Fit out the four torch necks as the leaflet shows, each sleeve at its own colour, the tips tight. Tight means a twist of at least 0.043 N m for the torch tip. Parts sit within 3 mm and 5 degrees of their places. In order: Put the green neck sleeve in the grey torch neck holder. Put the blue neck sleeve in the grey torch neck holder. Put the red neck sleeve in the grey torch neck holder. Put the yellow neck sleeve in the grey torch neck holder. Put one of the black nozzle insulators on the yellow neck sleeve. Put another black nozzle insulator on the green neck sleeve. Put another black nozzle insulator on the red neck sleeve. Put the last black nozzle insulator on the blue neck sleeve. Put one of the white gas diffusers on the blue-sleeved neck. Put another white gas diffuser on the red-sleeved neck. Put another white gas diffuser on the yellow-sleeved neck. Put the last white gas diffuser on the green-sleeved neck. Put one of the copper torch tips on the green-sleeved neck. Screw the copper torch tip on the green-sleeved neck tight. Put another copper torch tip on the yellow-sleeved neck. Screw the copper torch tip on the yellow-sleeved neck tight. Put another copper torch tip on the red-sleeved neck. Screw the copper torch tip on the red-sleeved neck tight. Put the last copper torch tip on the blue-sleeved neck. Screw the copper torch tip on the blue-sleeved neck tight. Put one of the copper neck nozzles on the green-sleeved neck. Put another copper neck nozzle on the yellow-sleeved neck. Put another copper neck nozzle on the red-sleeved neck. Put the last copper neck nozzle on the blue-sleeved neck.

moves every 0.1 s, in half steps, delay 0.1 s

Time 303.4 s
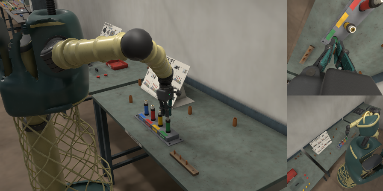C526 R520704616500600500563500578009e490580520

R501500502499520498500e501506497
R501500502499520498500
R501500502500522500500
R501500504500522500500
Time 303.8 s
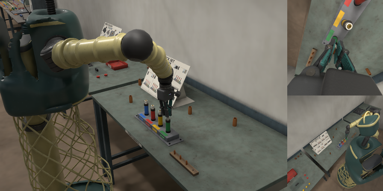C526 R521704616500600500575500566009e491581519

R501500502500520500500
R501500502500520500500
R501500502500516500500
R501500502500510500500
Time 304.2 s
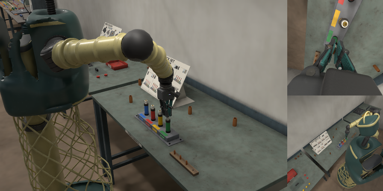C526 R521704616500600500584500554008e491581520

R501500502500508500500
R501500502500506500500
R501500502500506500500
R501500502500508500500
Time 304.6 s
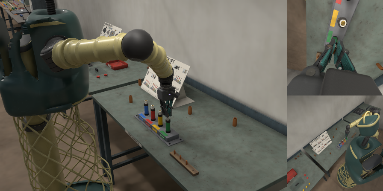C526 R521704616500600500587500549008e491581520

R501500502500508500500
R501500502500508500500
R501500502500508500500
R501500502500508500500
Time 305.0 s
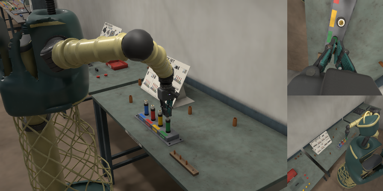C526 R521704617500600500590500544008e491581520

R501500502500506500500
R501500502500508500500
R501500502500514500500
R501500502500516500500
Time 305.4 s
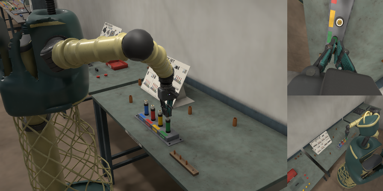C526 R521704617500600499592500538008e491581520

R501500502500512500500
hold
hold
R500500500500502500500
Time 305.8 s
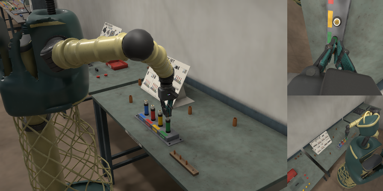C526 R521704617500600499595500532008e491581521

R501500502500506500500
R501500502500508500500
R501498502502506499500
R500500500500506500500
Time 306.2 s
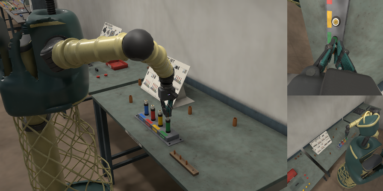C526 R522704617500600500596500528009e491581521

R502498499500508500500
R503498501500508500500
R501498502499506498500
R501498502499506498500
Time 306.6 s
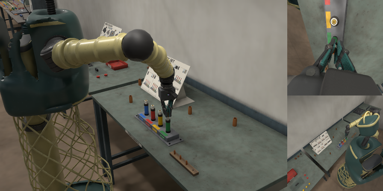C526 R522704617500600500597500523008e491581520

R501498502500506500500
R501498502500504500500
hold
hold
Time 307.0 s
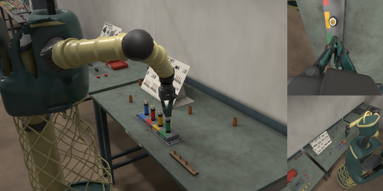C526 R522704617500600500598500519008e491581520

R500498500500500500515
R500498500500500500513
hold
hold
R499500503500492500500
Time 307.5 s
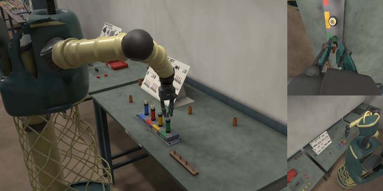C526 R522704617500600500598500519022e491581520

R498500501500476500500
R496500500500456500500e497504497
R493500498500440500500
R492500496500424500500
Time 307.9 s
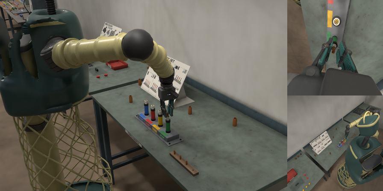C526 R522704617500600500593500537022e491581520

R492500495500410500500
R493500494500402500500
R495500493500402500500e495500493
R497500492500402500500
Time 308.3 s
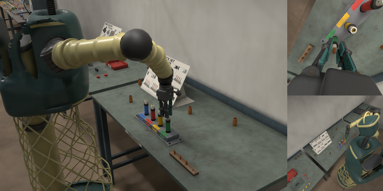C526 R520704615500600500550500587022e490580519

R499500492500400500500
R499498492500402500500
R502498493500404500500e493500494
R504500492500404500500
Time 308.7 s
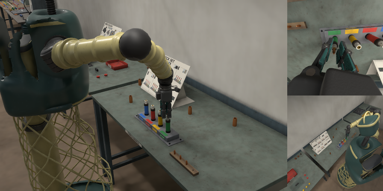C526 R520704613500600500477500597022e489580518

R505500492500406500500
R507498495500406500503
R508498497500406500500
R508500497500406500494e500500500
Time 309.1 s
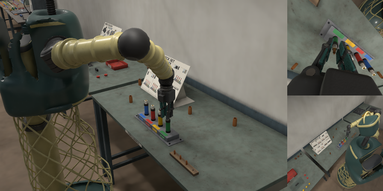C526 R521704612500600500418500557023e488579518

R508500497500410500500
R506500500500420500497
R505498502499434498500
R505498502499450498486
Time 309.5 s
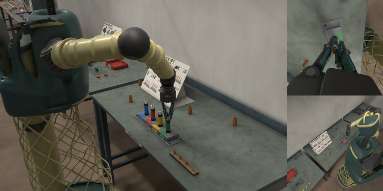C526 R522704611500600500400500493014e488579518

R503500501500470500500
hold
hold
hold
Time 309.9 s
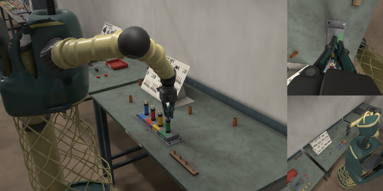C526 R523704611500600500405500468009e488578518

R501500502498508501500
R500500500498518501500
R498500501500522500500e498506494
R501500502500496500500
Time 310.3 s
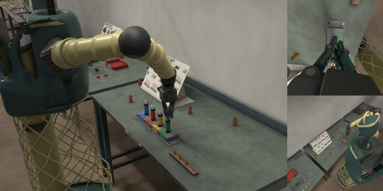C526 R523704611499600500403499474009e489578519

hold
hold
hold
hold
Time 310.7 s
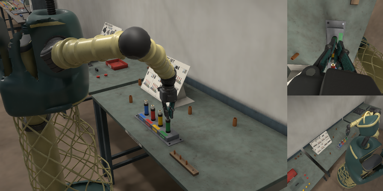C526 R523704611499600500404499472008e489578518

R500500500500504500500
R500500500500506500500
R498500501500510500500
R498500501500514500500
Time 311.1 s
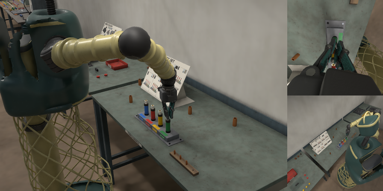C526 R523704611499600500403499475009e489579518

R498500501500516500500
R498500501500518500500
R498500501500518500500
R498500501500518500500
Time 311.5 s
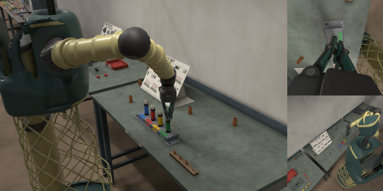C526 R522704611499600500401499487008e488579518

R498500501498518501500
R498500501498518501500
R499500503500518500500
R499500503500516500500
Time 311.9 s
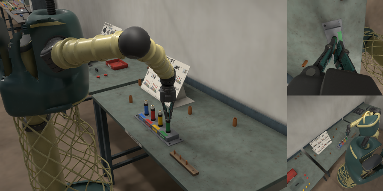C526 R522704611499600500400499501009e489578518

hold
hold
R500500500500502500500
hold
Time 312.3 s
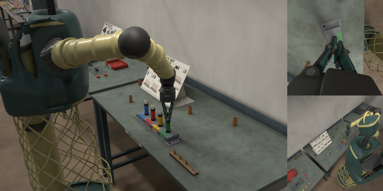C526 R522704611499600500400499506008e489578518

hold
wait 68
R501500502499500498517
hold
R501500502500500500500
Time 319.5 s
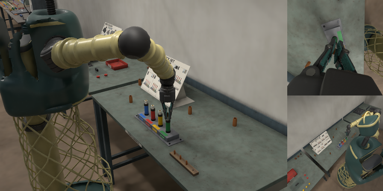C526 R522704611500600500400500507015e488578518

hold
hold
hold
R498490501
R498480501
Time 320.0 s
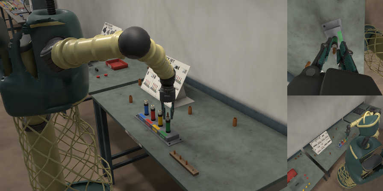C526 R522704611500600500400500507026e489578518

R500468500
R502462495
R506468476500496500500
R513478455500488500500
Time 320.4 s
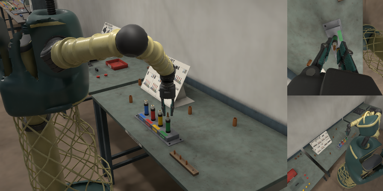C526 R522698611500600500400500507026e486575516

R518492434500478500500
R522502421500470500500
R525506418498466501500
R524506421498464501500
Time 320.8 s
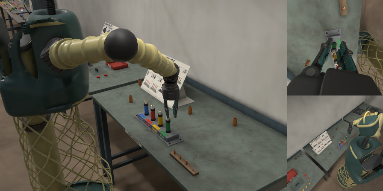C526 R526695597500600500400500491026e476577506

R522506421500464500500
R521506420500464500500e452530458
R523504419498464501500
R524506421498464501500
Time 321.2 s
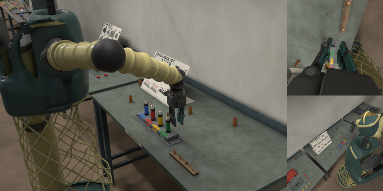C526 R532697579499600501407500464026e465583496

R525506423497466499500
R523506423499466498500
R522516426500464500500
R520532428498464501500
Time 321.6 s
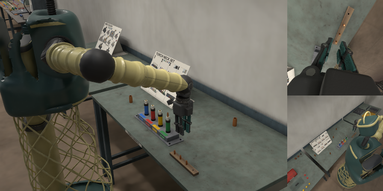C526 R537698561499600500420500440026e456589489

R518548444497466499500
R513558461499468498500
R508556476499472498500
R504552488499478498500
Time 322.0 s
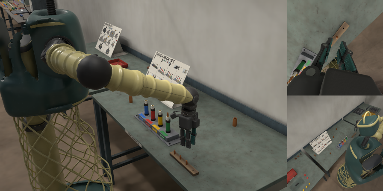C526 R541708548499600500439500421026e455593487

R501546497500486500500
R498540501498492501500
R498530501
R496524501
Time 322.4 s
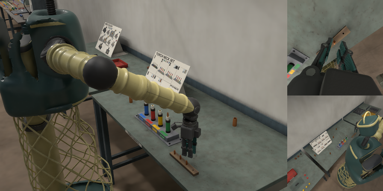C526 R542719546499600500449499414026e460594490

R497518503
R499516503
R501514502
R498510501
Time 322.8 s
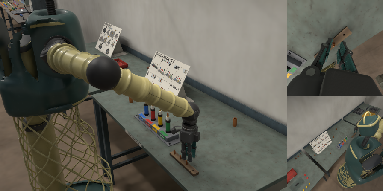C526 R542724546499600499449499414026e462595491

R498506501
R498504501
R499502503
hold
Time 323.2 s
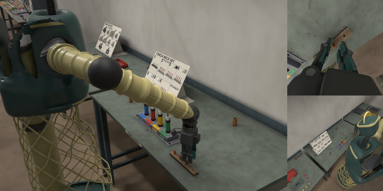C526 R542726546499600499449499414026e463596492

hold
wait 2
R500504500
R500512500500500500503
R501516502
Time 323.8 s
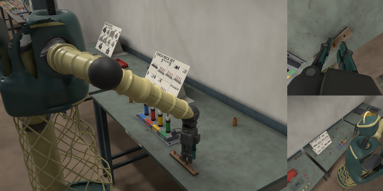C526 R542727546499600499449499414026e464596492

R501518502502500499497
R499516503
R498514501500500500494
R501512502
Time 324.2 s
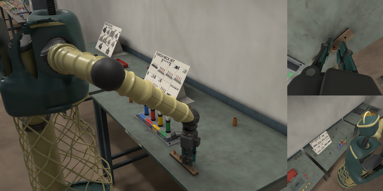C526 R542731546499600500449500414023e465597493

R499510503
R499506503
R498504501e499508498
hold
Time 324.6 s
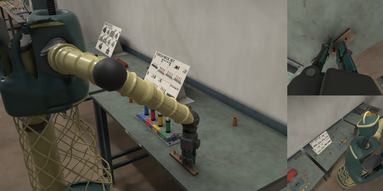C526 R542733546499600500449499414023e467598494

hold
hold
hold
hold
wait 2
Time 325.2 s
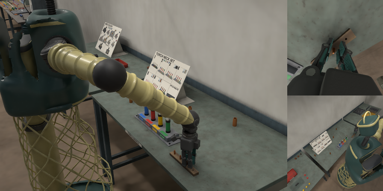C526 R542734546499600500449500414023e467598493

hold
R500498500499500498496
R501498502
R499498503
hold
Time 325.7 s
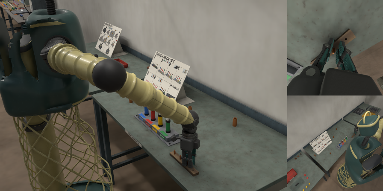C526 R542733546500600500449500414019e466598493

R499498503500500500482
hold
hold
R500500500
hold
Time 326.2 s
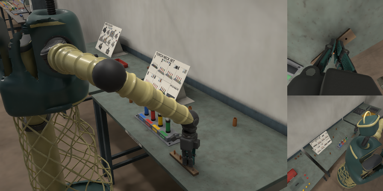C526 R542733546500600500449500414009e466598493

hold
R499492503
R499486503
R500478500
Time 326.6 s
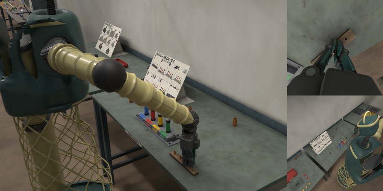C526 R542733546500600500449500414008e466598493

R500474500
R499466503
R498460507
R496458518499494503500
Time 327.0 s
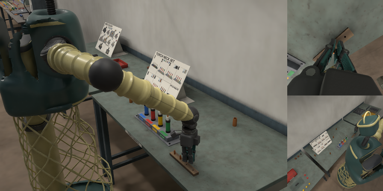C526 R542727546500600500449500414008e463597491

R492458531499488503500
R488460543500480500500
R485460552500472500500
R482458560500468500500
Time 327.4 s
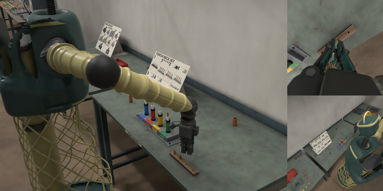C526 R540718552500600500457499410008e461594491

R479456565500464500500
R480456567501464502500
R482454566501464502500
R480456567501464502500
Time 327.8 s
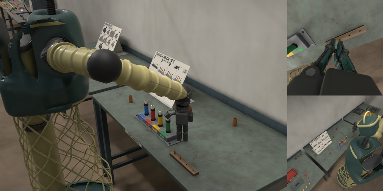C526 R536709566500600499482499402008e464589493

R480456567501464502500
R480454567500464500500e518478519
R479456570500464500500
R477462570501464502500
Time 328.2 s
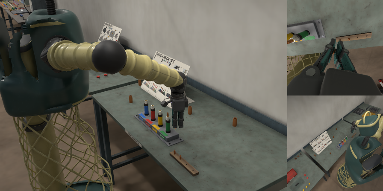C526 R532699580500600499510499401008e468583497

R478466574501464502500
R477474577503464501500
R478480579502464499500
R475486577500464500500
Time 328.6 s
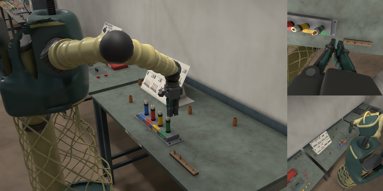C526 R527691597499600499537500407008e475577505

R476492579501464502500
R474498580501464502500
R475500577502464499500
R477502570502466499500e540496549
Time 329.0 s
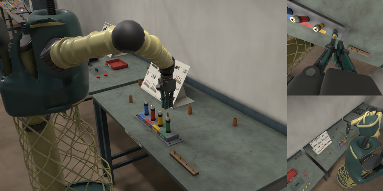C526 R521690614499600499562499421008e485571518

R478502566503470501500
R480506556503480501500
R484512549500490500500
R489520534
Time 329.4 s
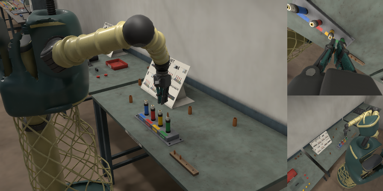C526 R516690628499600499577500437008e493570529

R494526519
R496528508
R499524503
R498518501
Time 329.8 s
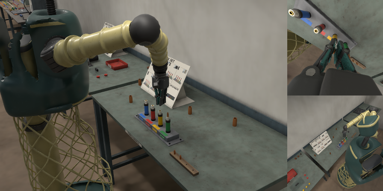C526 R515696634499600499578500438008e498572535

R498516501
R498512501
R500510500
R500506500
